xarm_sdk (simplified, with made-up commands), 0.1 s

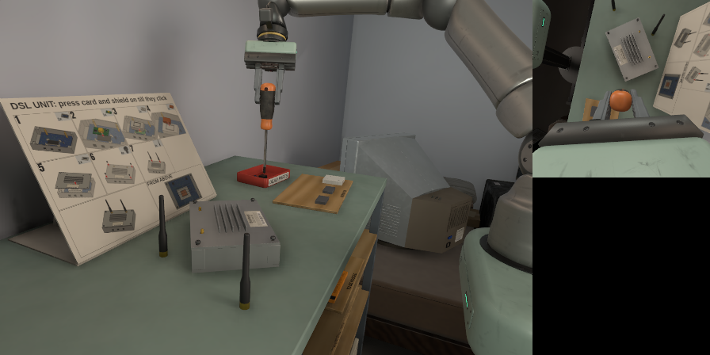R 562 -81 273, -12 33 -94, 94 34 0, 32. Base. Camera 228 651 322, 39 -88 -28, -91 -42 4
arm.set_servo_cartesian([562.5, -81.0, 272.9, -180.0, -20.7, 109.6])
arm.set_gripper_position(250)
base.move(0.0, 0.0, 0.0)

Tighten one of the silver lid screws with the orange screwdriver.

arm.set_servo_cartesian([565.2, -36.6, 251.9, -180.0, -20.7, 111.6])
arm.set_gripper_position(173)
base.move(0.0, -0.1, 0.0)
